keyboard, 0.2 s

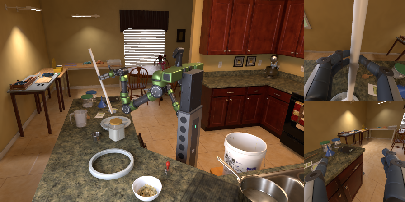R -27 697 2322, -78 12 62, 62 0 78, 126, tips 0 -75 146, 12 74 147, -12 74 147. L -474 460 1861, -95 29 -13, -13 0 99, 15, tips 0 17 144, 12 -16 146, -12 -16 146. Base. Camera 1859, 0 35 94, 100 -1 0

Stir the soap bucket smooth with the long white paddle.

L> d29 r7 w48 e11 j2 x15
